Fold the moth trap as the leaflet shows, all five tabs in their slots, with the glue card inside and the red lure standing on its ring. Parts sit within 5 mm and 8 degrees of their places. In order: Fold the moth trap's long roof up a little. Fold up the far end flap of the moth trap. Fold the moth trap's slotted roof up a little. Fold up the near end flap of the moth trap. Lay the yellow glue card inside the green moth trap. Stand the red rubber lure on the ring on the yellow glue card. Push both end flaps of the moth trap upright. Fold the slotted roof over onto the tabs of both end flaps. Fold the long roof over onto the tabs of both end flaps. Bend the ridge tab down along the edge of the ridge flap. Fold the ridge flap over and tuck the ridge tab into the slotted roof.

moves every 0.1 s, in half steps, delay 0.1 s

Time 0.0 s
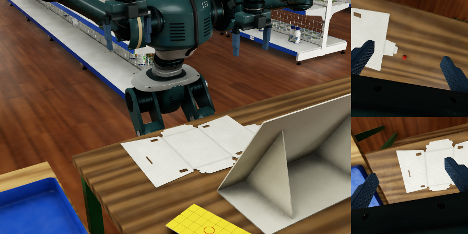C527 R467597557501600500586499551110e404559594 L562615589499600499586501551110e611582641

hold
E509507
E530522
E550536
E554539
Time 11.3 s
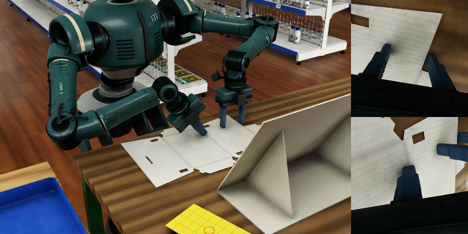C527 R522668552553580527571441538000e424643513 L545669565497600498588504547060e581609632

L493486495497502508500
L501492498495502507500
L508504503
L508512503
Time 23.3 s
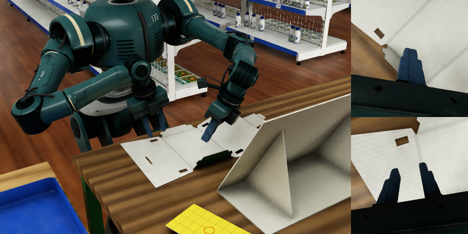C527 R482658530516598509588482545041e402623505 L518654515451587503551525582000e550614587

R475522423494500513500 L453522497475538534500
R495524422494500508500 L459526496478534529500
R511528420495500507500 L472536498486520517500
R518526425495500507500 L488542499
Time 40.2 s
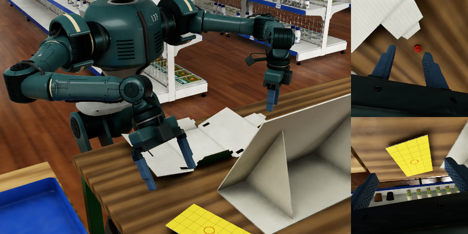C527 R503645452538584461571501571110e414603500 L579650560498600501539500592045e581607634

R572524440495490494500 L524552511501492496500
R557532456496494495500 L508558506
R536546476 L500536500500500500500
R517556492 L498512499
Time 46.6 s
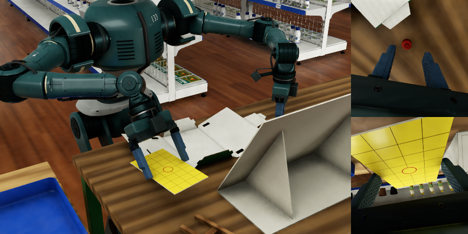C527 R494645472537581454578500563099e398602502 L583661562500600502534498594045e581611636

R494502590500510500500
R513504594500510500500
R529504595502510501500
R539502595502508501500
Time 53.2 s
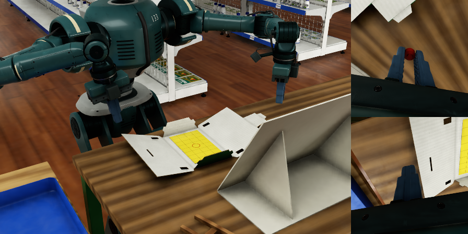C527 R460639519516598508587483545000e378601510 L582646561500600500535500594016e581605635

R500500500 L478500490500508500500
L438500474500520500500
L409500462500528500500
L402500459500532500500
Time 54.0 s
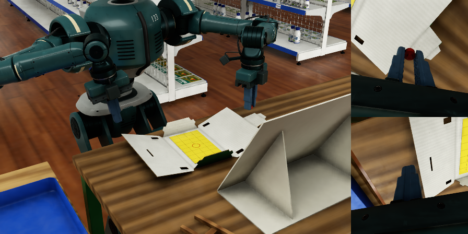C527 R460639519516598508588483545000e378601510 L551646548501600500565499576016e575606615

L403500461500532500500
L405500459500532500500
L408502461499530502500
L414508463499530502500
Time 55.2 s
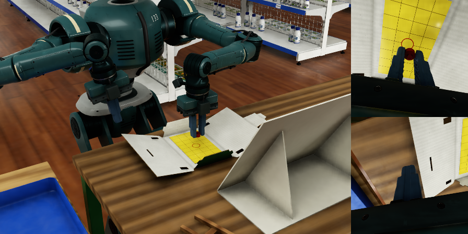C527 R460639519516598508588482545000e378601510 L516660533500600500589500546016e559612594

hold
L497518498500502500500
L495536497
L495534497
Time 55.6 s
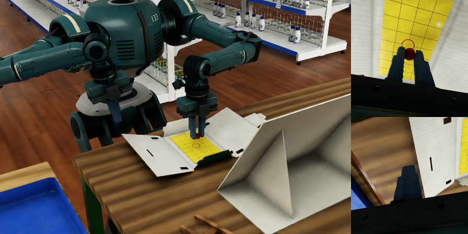C527 R460639519516598508588482545000e378601510 L516663533500600500589500546016e558613594

L497522501
L500510500
hold
L500500500
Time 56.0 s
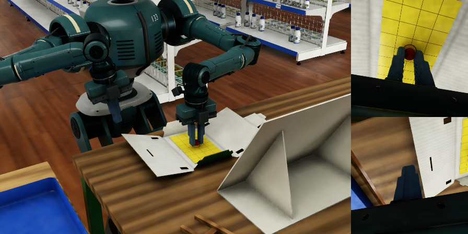C527 R460639519516598508588482545000e378601510 L515666533500600500589500546016e558615594

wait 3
L500502500
L500504500
L500506500
L500508500
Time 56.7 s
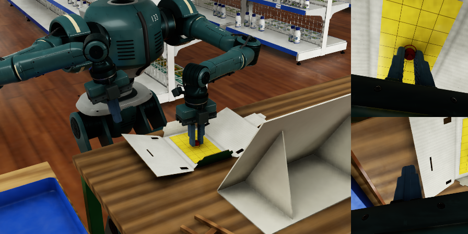C527 R460639519516598508588482545000e378601510 L515667533500600500589500546016e558615594

L500508500
L500506500
L500500500
hold
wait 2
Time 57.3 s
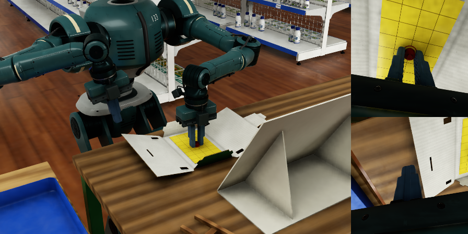C527 R460639519516598508588482545000e378601510 L515668533500600500589500546016e558615594

hold
hold
hold
L500498500500500500517
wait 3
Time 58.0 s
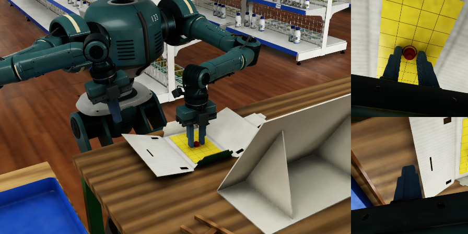C527 R460639519516598508588482545000e378601510 L515667533500600500589500546033e558615594

hold
hold
L500496500
L500482500
R505502506 L500464500500500500466
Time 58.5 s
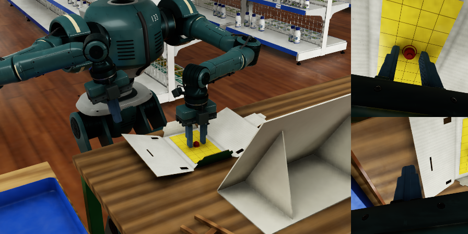C527 R460639519516598508588482545000e378601510 L515666533500600500589500546033e558614594

R532510531 L501454498
R560520561501500498500 L507452490499500502500
R574526572 L522464461496500509500
R576526574501500498500 L536476430493500514500
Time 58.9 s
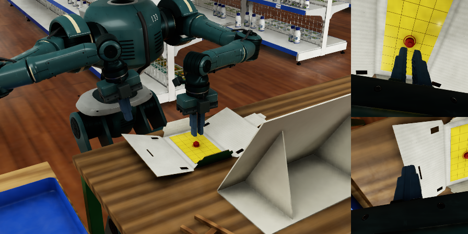C527 R471643531516598508588482545000e391602504 L517656529497600499589503546001e558610593

R574524575e607502474 L542486415491500516500
R574524575501500498500 L543488413490500518500
R576522574501500496500 L542494417491500516500
R576524574 L536504426493500514500
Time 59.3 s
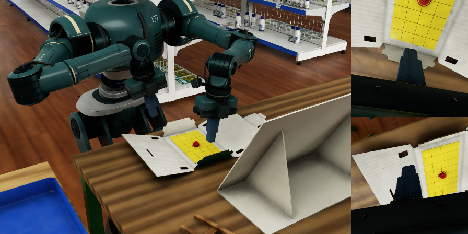C527 R488648547517598509587481545000e416604500 L527654511485599493588517545000e552608587

R570528572 L526526448494500508500
R560532565501500498500 L517542468
R535542548 L507532486
R508550530
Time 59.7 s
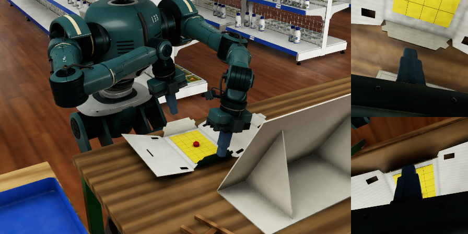C527 R500656561518598509587480545000e436608503 L531660503481598491587521545000e545610583

R497534515
R498510503
hold
hold
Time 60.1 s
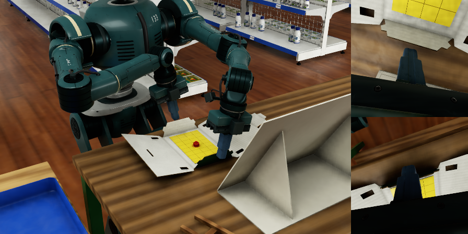C527 R500660563518598509587479545000e437610504 L531660503481598490587521545000e545610583

hold
hold
hold
R499500497
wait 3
R507506486495500497500 L493506514506500502500
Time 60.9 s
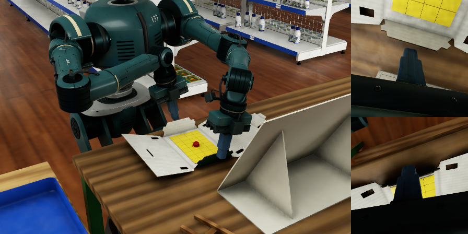C527 R500660563519598509587479545000e437610504 L531660503481598490587521545000e545610583

R516510472490500493500 L485510526511500505500
R517508468487500494500 L483508532514500507500
R516504470486500493500 L484504530516500509500
R515506471484500491500 L485504529516500509500
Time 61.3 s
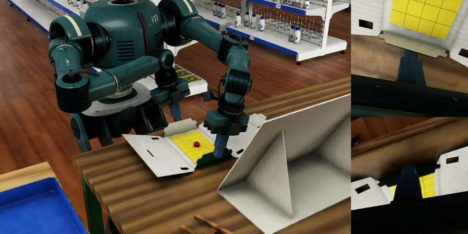C527 R503662557523597502586479546000e436610504 L528661508477597499586521547000e546612584

R513508475484500491500 L485508526516500509500
R512510479486500493500 L490512522514500507500
R510512482487500494500 L490512518513500506500
R507514486491500496500 L491514516509500504500
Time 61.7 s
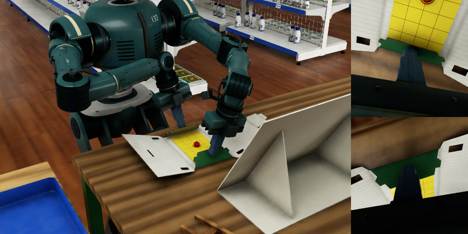C527 R505664552528596491585479549000e436610504 L525663513472595509585521549000e544613583

R505514489492500497500 L494514513506500502500
R504510491 L497512508
R502506494 L498506503502500501500
L499504502
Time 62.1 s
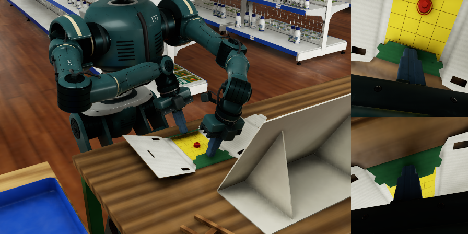C527 R506666550530595487584480550000e436611504 L524666515470595512584520550000e545614583

hold
R501500498
hold
hold
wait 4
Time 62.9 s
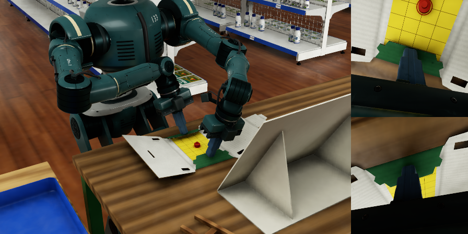C527 R506666550530595487584480550000e436611504 L524666515470595513584520550000e544614583

hold
hold
hold
hold
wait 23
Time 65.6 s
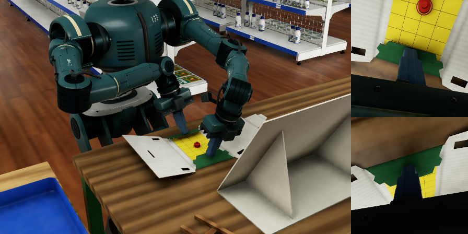C527 R506666550530595487584480550000e436611504 L524666516470594513584520550000e544614583

hold
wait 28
R498492503503500499500 L502496497498500499500
R496484509506500502500 L506490492495500497500
R494482513507500505500 L506484487492500497500
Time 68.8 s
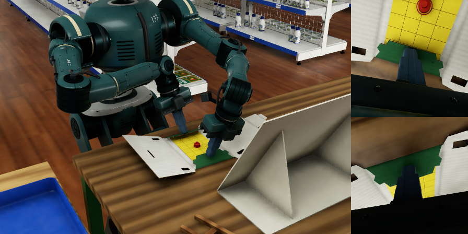C527 R506664551529595489585479549000e436610504 L525665515471595512585520549000e545614583

R493484514508500506500 L506484487492500497500
R493486517511500505500 L507486486491500496500
R492486519513500506500 L508486481487500494500
R489488519513500506500 L509488480487500494500
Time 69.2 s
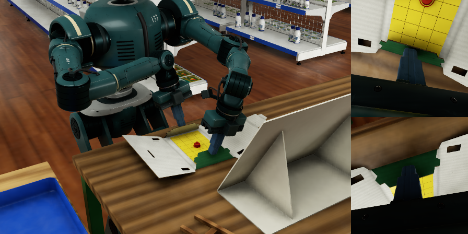C527 R504661554525597497586479547000e436609504 L526661511474596504585521548000e546612584

R489486519513500506500 L510488482487500494500
R491472513516500509500 L509478484487500494500
R489456502519500508500 L510470490485500494500
R469458471513500502500 L510474510482500505500
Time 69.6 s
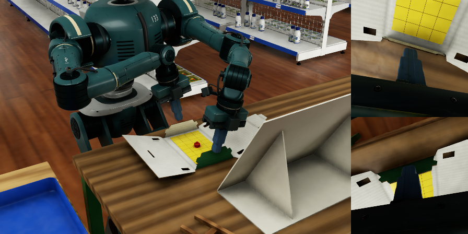C527 R502655557520598508587479545000e434607503 L528656508479598494586521546000e549610585

R447466442509500494500 L513482533480498518500
R439474429507500490500e376490490 L519496554480498530500
R440480425504500491500 L522508564480500537500
R450484417504500491500 L521520558482500536500
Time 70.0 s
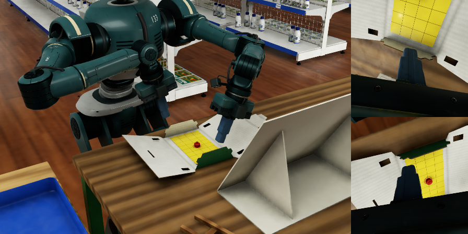C527 R489648542526596513585471543000e409606501 L532655518461590479579545541000e565618603

R460492410506498492500 L516528545485500529500
R476502401505500493500 L507538525491502516500
R488508397502500494500 L502542508
R491508397502500494500 L500528500502500501500
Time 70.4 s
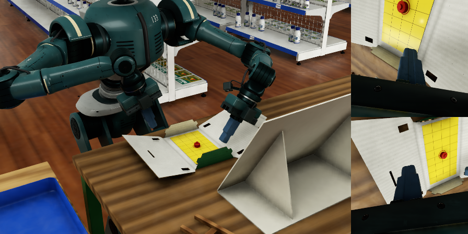C527 R484648521532593516583464543000e392607504 L534663525449582473573558537000e569627613

R491510397503500492500 L500510500
R487516406504500491500e477500509
R483526423505500489500
R477542448507500486500
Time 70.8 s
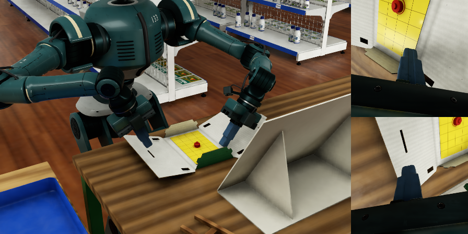C527 R481652501538590520580457541000e386608506 L534664525449582474573558538000e569628613

R475554473507500486500
R484550491504500491500 L500500500
R497536501
R502520501
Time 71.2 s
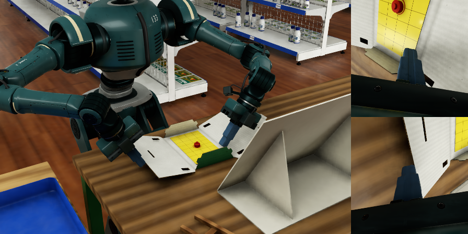C527 R477662497544586524577450540000e382612509 L534664525449582474573557538000e569628613

hold
hold
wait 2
L500502500
L503514499
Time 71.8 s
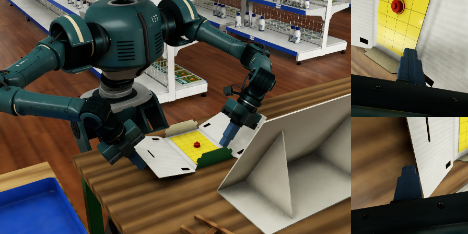C527 R477663497544587523577450540000e382612509 L534664525449582474573557538000e569628613

L506526499
L504530498500498500500
L503526499
L503524499
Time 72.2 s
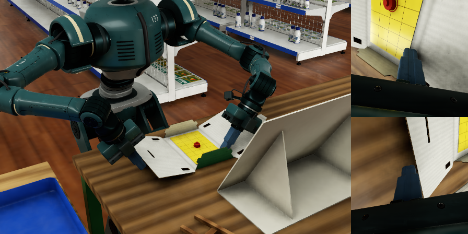C527 R477662498544587523577450540000e382612509 L535668524449582473572558537000e569629614

hold
L502520501
L502518501
hold
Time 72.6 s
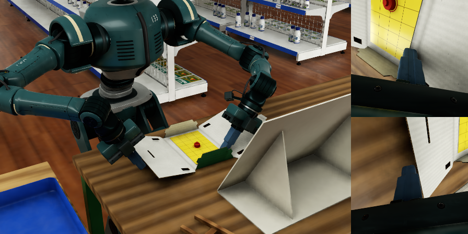C527 R477663497544587523577450540000e382612509 L535668524448581473572558537000e569630614

hold
R511508495
R519514494
R517504497 L502516501
R513486502
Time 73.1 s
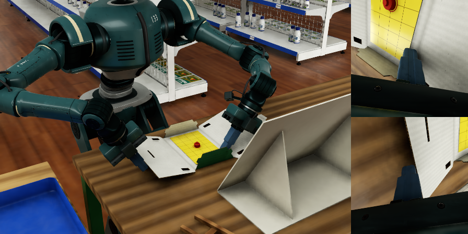C527 R480664497544587523577450540000e384613508 L535668524449581473572558537000e569630614

R520466506
R530452513
R538448519
R541452521
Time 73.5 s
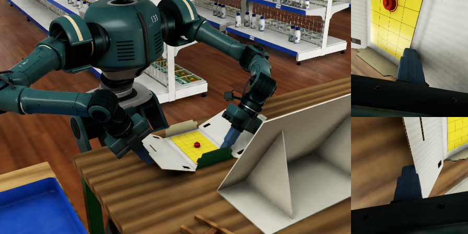C527 R484656499544587523577450540000e388611506 L535668524449581473572558537000e569630614

R546458522
R549464524499500497500
R551472525502500494500
R551478525507500490500
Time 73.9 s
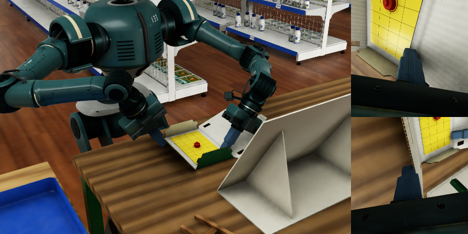C527 R494647504545586523576449540000e397610503 L535668524449581473572558537000e569630614

R551486525508500488500
R551492525506500487500e528500495
R551498525506500487500e529504496
R546502522506500487500
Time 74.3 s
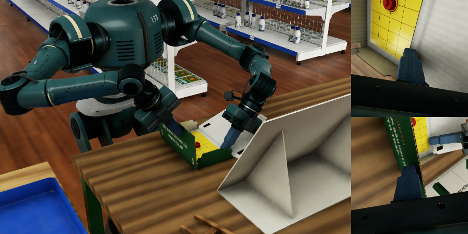C527 R505644510553581527571441537000e403611502 L535668524449581473572558538000e569629614

R541510518506500487500
R536510515506500487500
R528510512505500489500 L502518501
R520508509506500492500
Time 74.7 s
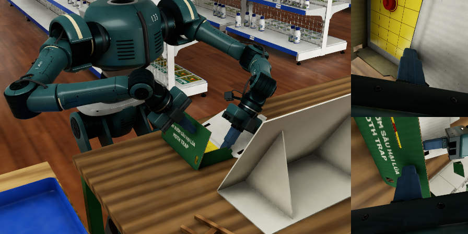C527 R514645515560574531566433534000e406614502 L535668524449581473572558538000e569629614

R515508506505500493500 L502516501
R512508503
R509508504501500498500
R509508504
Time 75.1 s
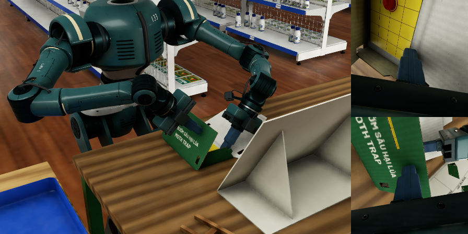C527 R516646516563571532563430533000e407616502 L535668524449581473572558538000e569629614

R509506504
R508506503
hold
hold
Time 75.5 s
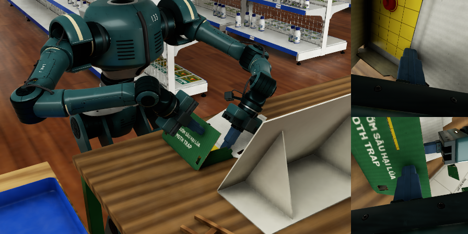C527 R518648517563571533563429533000e409617502 L535668524449581473572558538000e569629614

hold
hold
hold
R503504499
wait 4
R499502497
L502508501
L503498502
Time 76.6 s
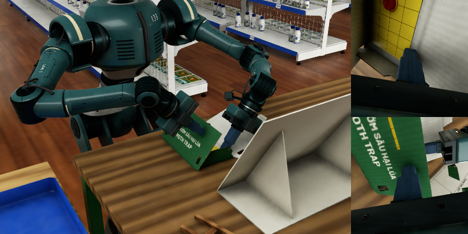C527 R518648517563571533563429533000e409617502 L535668524449581473572558538000e569629614

L508474506
L519450511502500497500
L548448526504500491500
L577462540507500486500
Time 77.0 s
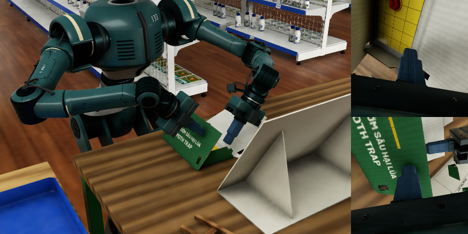C527 R518648517563571533563429533000e409617502 L540659527452584474574555539000e571624616

L593470549509500484500
L594472550509500484500
L589482547508500488500
L579498540505500493500
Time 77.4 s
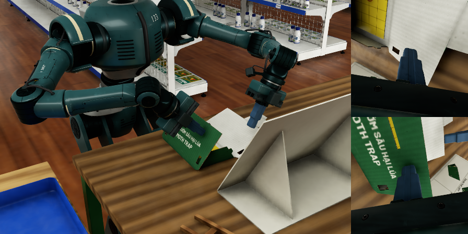C527 R518648517563571533563429533000e409617502 L560654538461590479579544542000e577618623

L559528531499500504500
L537550520494500513500
L516550509
L503538499498500503500
